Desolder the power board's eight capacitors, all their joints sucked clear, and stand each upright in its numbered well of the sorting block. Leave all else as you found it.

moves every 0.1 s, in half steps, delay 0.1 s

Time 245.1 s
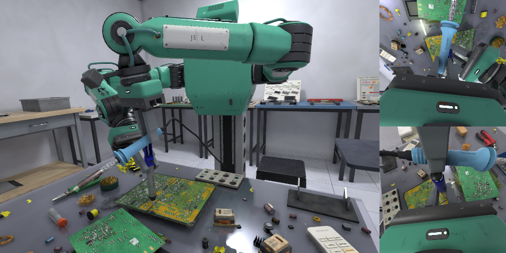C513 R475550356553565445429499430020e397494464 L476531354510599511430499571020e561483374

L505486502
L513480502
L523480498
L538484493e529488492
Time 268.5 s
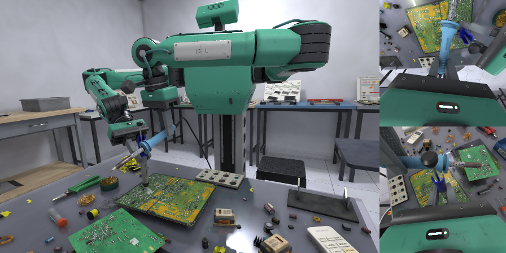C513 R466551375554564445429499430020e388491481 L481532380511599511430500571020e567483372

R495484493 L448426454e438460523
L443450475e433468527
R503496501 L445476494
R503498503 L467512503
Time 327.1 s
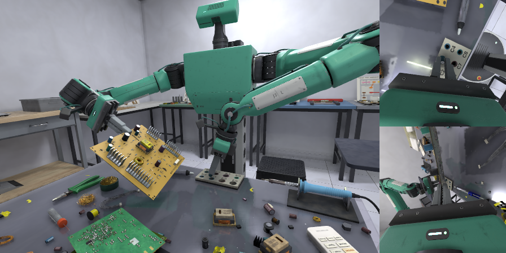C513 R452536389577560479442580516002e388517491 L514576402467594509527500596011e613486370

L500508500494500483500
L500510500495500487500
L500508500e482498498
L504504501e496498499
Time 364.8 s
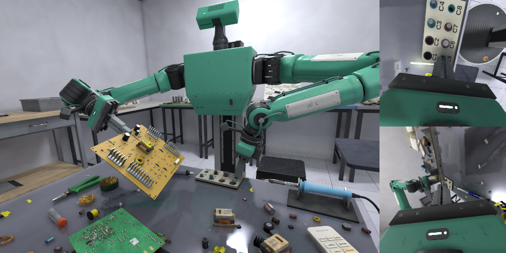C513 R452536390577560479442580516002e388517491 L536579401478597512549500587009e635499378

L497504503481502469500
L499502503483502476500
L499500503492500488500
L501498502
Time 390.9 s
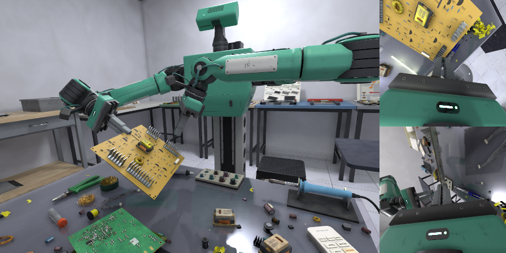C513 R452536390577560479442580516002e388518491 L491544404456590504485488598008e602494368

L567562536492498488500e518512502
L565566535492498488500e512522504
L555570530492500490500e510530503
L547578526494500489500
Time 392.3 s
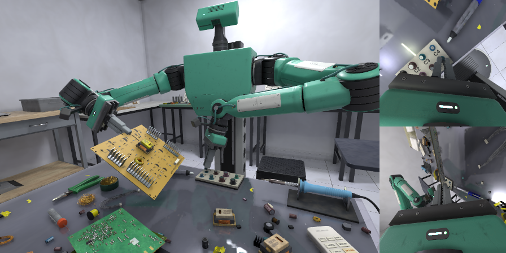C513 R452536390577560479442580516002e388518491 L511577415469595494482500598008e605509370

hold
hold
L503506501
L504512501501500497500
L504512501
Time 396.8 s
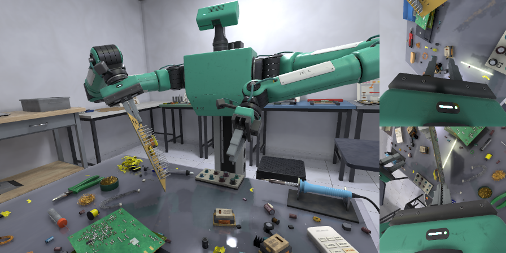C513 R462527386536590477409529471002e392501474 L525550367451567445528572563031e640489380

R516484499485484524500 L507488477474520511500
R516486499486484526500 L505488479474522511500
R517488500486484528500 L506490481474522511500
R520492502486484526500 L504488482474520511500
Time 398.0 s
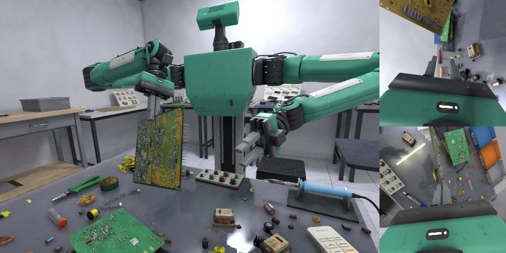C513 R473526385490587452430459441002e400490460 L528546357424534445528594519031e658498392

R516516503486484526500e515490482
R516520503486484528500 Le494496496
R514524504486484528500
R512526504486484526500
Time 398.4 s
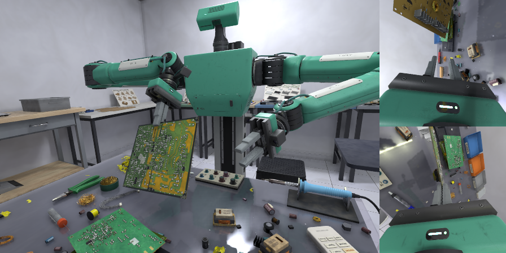C513 R476531385478578442448440439002e403488456 L528545357424534445528594519031e658497392

R510534505488484525500
R510548505488484525500
R510564503488486525500
R508576504489490518500
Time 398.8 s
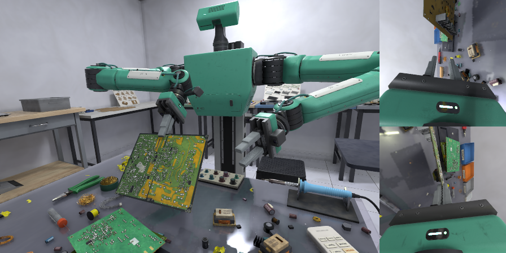C513 R478543385471567432468426440002e407492452 L528546357424534445528594519031e658497392

R506578504494494508500e515542488
R503558509497498503500
R503536516
R510536528
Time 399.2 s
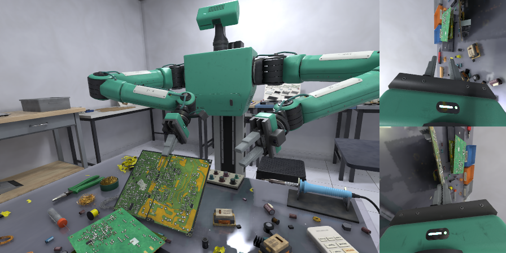C513 R480555386470563428474422443003e409500450 L528545357424534445528594519031e658497392

R514544533
R514552533 L498498501
R514556533e513534495
R510558530
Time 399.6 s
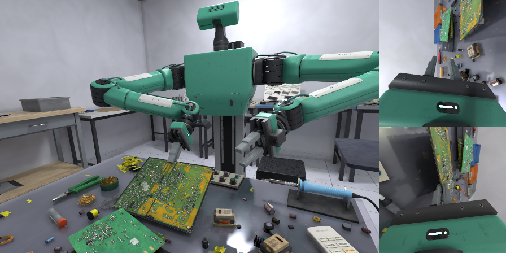C513 R483566393470562428474422443006e411507449 L528545357424534445528594519031e658497392

R508556525
R507552519
R503544514
R501534510
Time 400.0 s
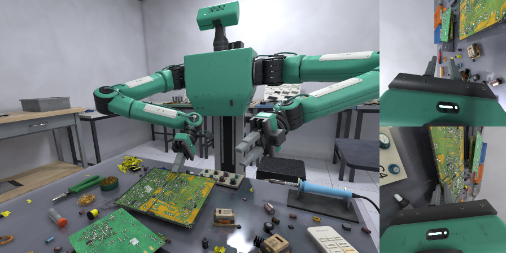C513 R485576397470562428474421444009e413515449 L528545357424534445528594519031e658497392

R500526506508500497517
hold
R499502503504502499500
hold
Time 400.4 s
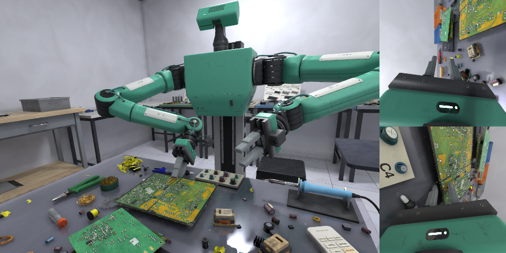C513 R485579397470564429474423442026e414516450 L528545357424534445528594519031e658497392

hold
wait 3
R497500503 L497498503
hold
hold
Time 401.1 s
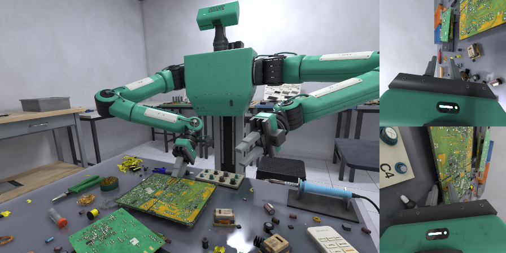C513 R484580397470564430473423442026e413516450 L528545357424534445528594519031e658497392

hold
R510478522e504488492
R519458542
R523440554
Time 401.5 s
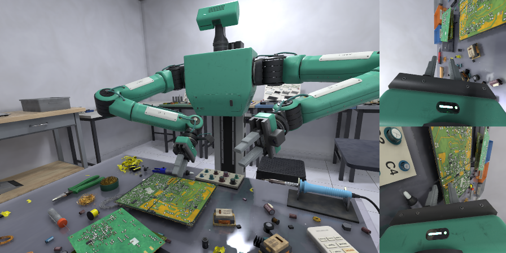C513 R486575402470564430473423442026e414515449 L528545357424534445528594519031e658497392

R522428552
R509416531
R488410508502500499500e480444505
R454424503509500497500
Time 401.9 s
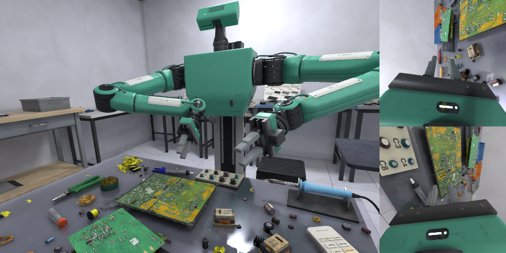C513 R488558408470565430473424441026e412507448 L528545357424534445528594519031e658497392

R427446508515500495500
R409462512516500492500
R406470516516500492500
R404476516516500492500e430456615
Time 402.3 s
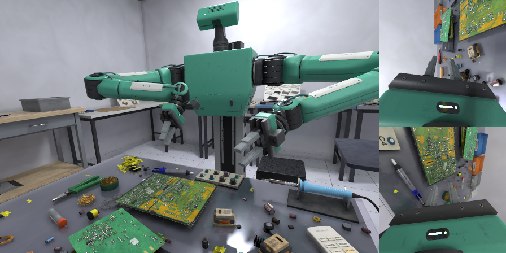C513 R470548410474574439470433432026e395496468 L527545357424534445528594519031e658497392

R405480518518500492500
R403480519518500492500
R405482520518500492500
R403484519518502492500
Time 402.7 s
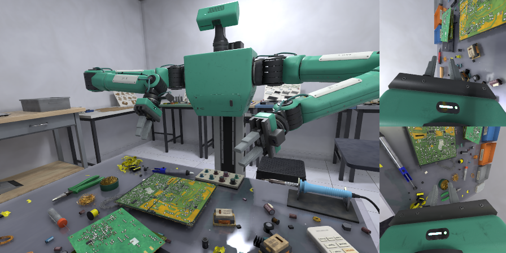C513 R448544414479584450466445423026e383490494 L527545357424534445528594519031e658497392

R405484518518502492500
R403484521518500492500e489486584
R403486521518500492500e492488575
R403484521518500492500e497490560
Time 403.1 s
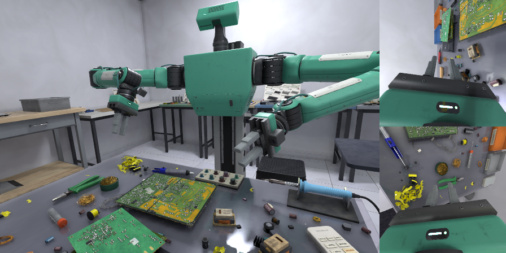C513 R427541417484591462463459417026e380487513 L527545357424534445528594519031e657497392

R405486520518500492500
R405484518519500493500
R403484521519500493500
R403484521518500492500
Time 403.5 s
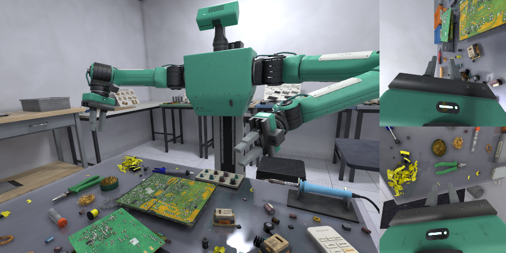C513 R405538421490597476461474412026e380486523 L527545357424534445528594519031e658497392

R414484519516500492500
R447490512509502497500
hold
R501498502501500502500
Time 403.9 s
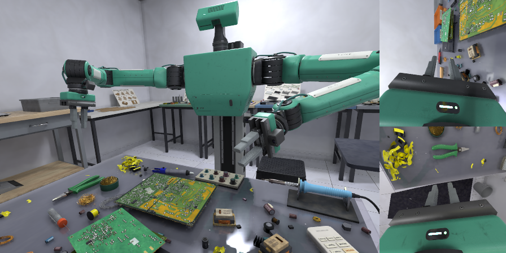C513 R393536423494598484460483410026e380486525 L527545357424534445528594519031e658497392

hold
hold
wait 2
R504498499
hold
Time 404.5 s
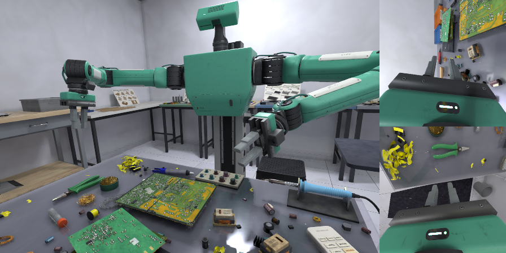C513 R393536423493598484460483410026e380486524 L527545357424534445528594519031e658497392

hold
hold
B500500504
B500500515
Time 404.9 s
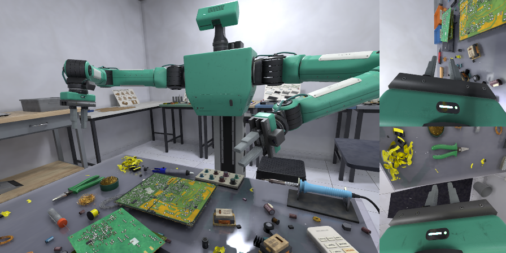C513 R393536423493598484460482410026e380486523 L527545357424534445528594519031e658497392

B500500530
R504496501 B500500544
B500500555
B500500563
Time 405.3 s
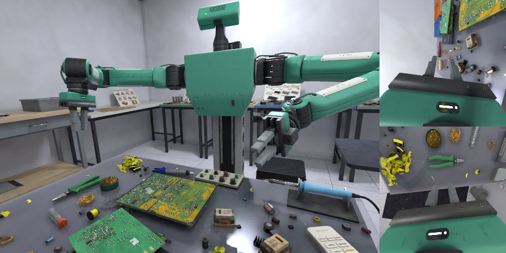C513 R403536407495598483470482406026e379486503 L544545356430534437526594522031e672497407

L501498504 B500500568
B500500569
B500500565
B500500558
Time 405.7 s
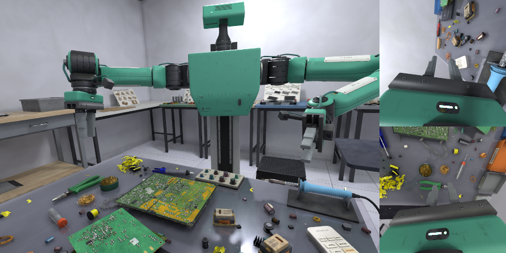C513 R427536381499598483489483402026e384486469 L575545360444534424521594527031e690497436

B500500546
B500500533
B500500518
hold
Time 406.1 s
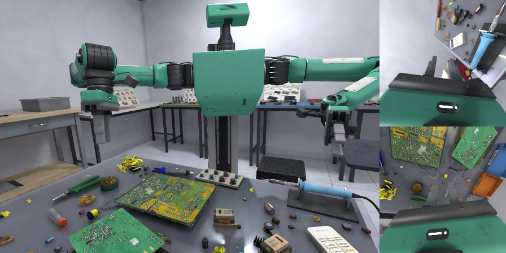C513 R444536367501598483502483402026e390486453 L594545365454534418517594530031e697497451

hold
hold
hold
L505530515
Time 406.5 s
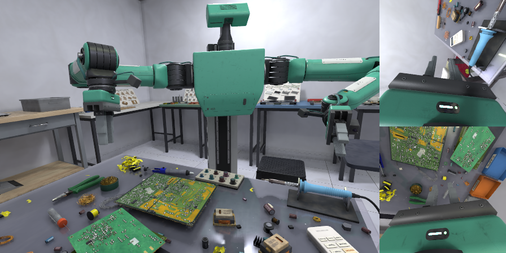C513 R445536367501598482502482402026e390486453 L594545365454534418517594530031e697497452

L507562527500502500500
L510574530
L510574528
L505574521
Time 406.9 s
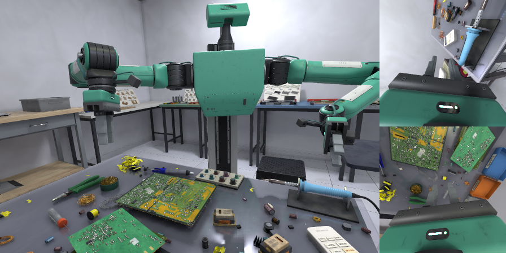C513 R445536367501598482502482402026e390486453 L596558370454534418517594530031e698505454

L503572514e491534493
L503546508
hold
hold
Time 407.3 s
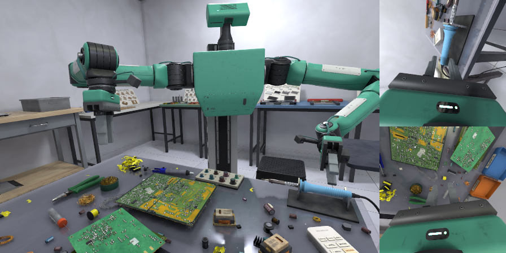C513 R445536367501598483502483402026e390486453 L596571372454534418517594529031e696510454

hold
hold
hold
L503500501
hold
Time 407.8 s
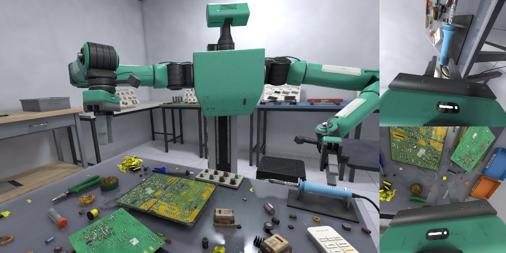C513 R445536367501598483502482402026e390486453 L596571372454534418517594530031e696510454

L503498501
hold
hold
hold
L497510484486500507500
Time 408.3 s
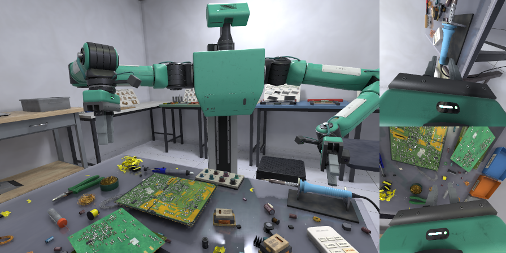C513 R445536367501598482502482402026e390486453 L597571372454534418517594530031e697510454

L491520467475502513500
L486520465482502510500
L481510469493500505500
L482504472
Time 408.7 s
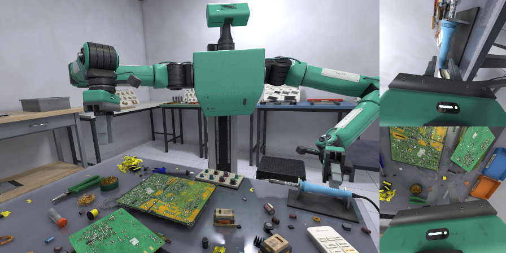C513 R445536367501598483502483402026e390486453 L594574364451521415511598518031e693519450

L486504479
L492502488
L496500495
hold
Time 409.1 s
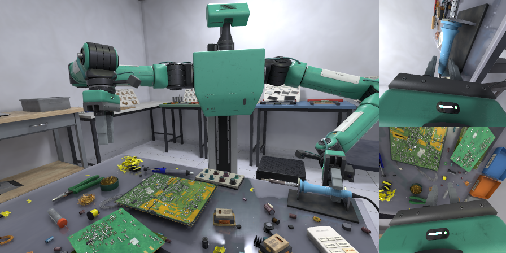C513 R445536367501598482502482402026e390486453 L591575361451521415511598518031e691521447

hold
L501498502500500500469
hold
hold
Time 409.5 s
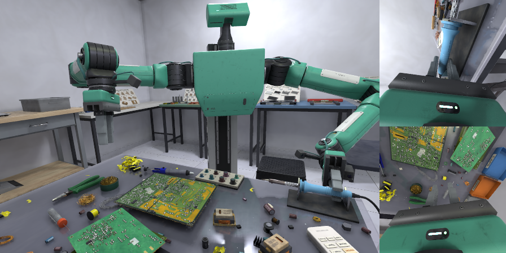C513 R445536367501598482502482402026e389486453 L591575361451521415511598518019e690521447

hold
L501496502
L501484502
L501466502
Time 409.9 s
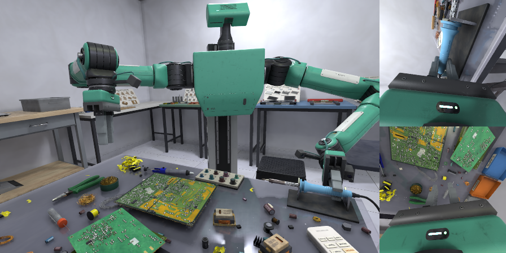C513 R445536367501598483502482402026e389486453 L591574361451521415511598518019e691520448

L499442504506500498500e511458496
L501430508511498494500e514438493
L498442513519498489500e508432487
L496466520527498486500e502432480
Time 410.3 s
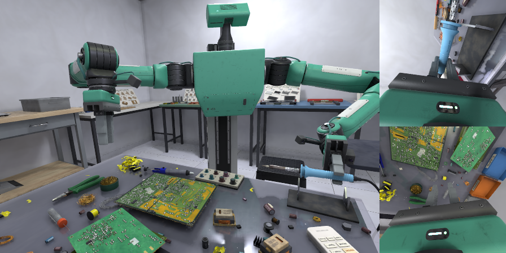C513 R445536367501598482502482402026e389486453 L591562362454531417516595526019e693508447

L496480525531498485500
L496486525532498483500
L498490524532496483500
L498492526532496483500
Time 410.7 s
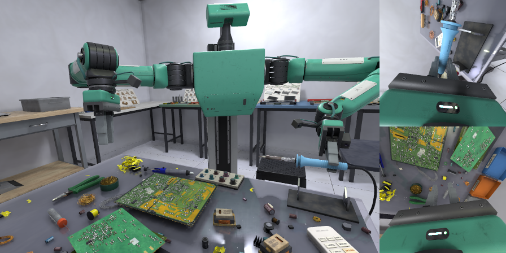C513 R445536367501598483502482402026e390486453 L590559368460554426526584548019e692494441

L495494527532496483500
L493494528533496484500
L488492527533496484500
L484492529533494484500
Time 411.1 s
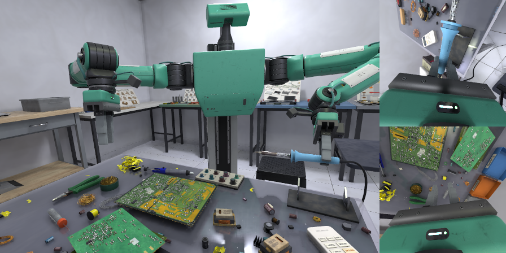C513 R445536367501598483502482402026e390486453 L589557373470575441533566567019e686480434

L478492529533492484500e455464454
L471494531533492484500
L463494534533492486500
L454492533532490489500
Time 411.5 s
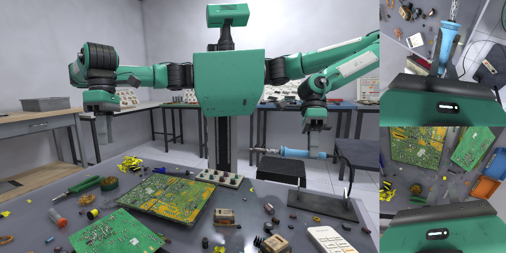C513 R445536367501598483502482402026e390486453 L583556380482590460535543583019e676472424

L443494532530488490500
L433494534530486490500
L422496531530484490500
L416496525530484494500e400492444
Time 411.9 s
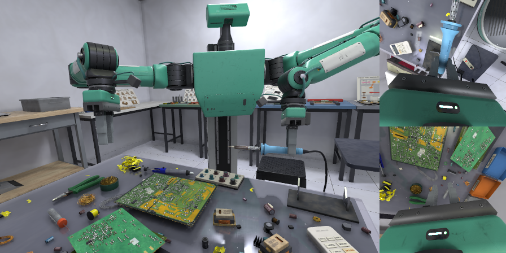C513 R444536367501598482502482402026e390486453 L568556386493598481528520594019e657467410

L411498512527484499500
L410496495523486505500
L416500476518486511500
L421500460514486516500e451536475
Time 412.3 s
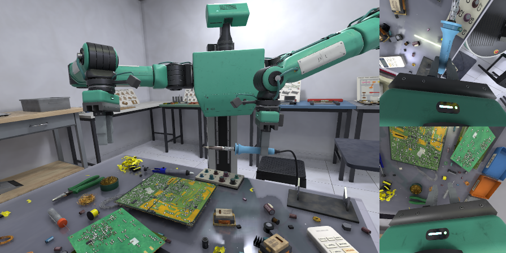C513 R444536367501598483502482402026e389486453 L548555385491600499517503599019e640471401

L428502444508490523500e464538481
L433504434503490527500e476544485
L440512432502490525500e474552486
L446522434502492525500e472556486
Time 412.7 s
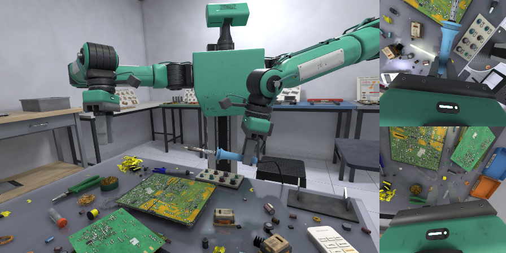C513 R444536367501598482502482402026e389486453 L532557372475597503509499600019e632480397

L460546452500494519500
L478564472498496511500
L494546489
L503514497
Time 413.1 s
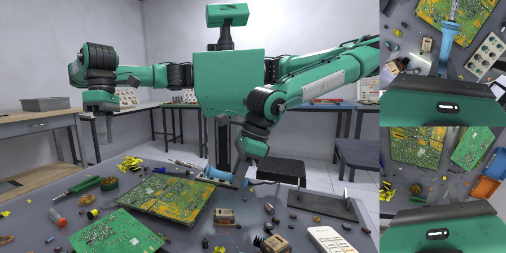C513 R444536367501598483502483402026e389486453 L526568364466594503506499600019e628490395

hold
L503498501
hold
hold
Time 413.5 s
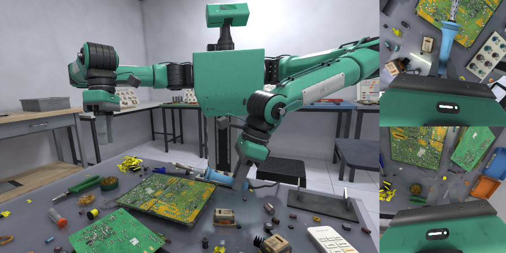C513 R444536367501598482502482402026e389486453 L526568364466594502506500600019e629490395

hold
hold
hold
hold
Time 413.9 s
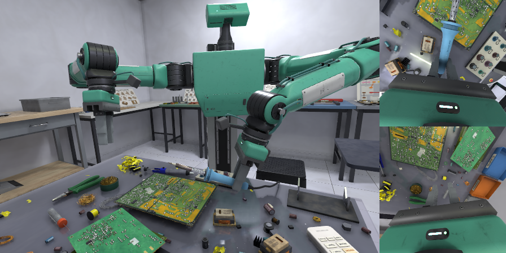C513 R444536367501598482502482402026e389486453 L526568364466594502506500600019e629490395

hold
hold
hold
L498530501511504501500
